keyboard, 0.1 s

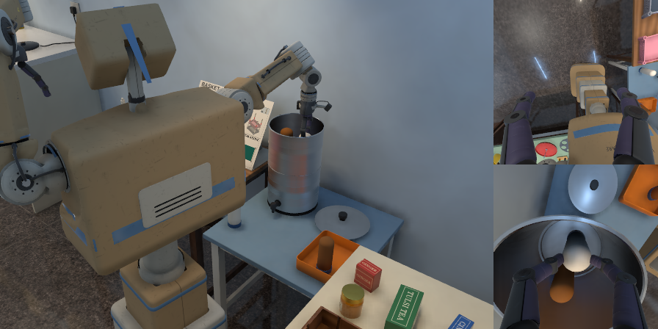R 221 819 1581, 0 100 0, -35 0 -94, 36, tips 0 -25 146, 0 28 146. L -605 485 1148, 0 100 0, 76 0 65, 126, tips 0 75 146, 0 -74 147. Base. Camera 1145, 0 51 86, 100 0 0

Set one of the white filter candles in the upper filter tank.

R> e12 x15
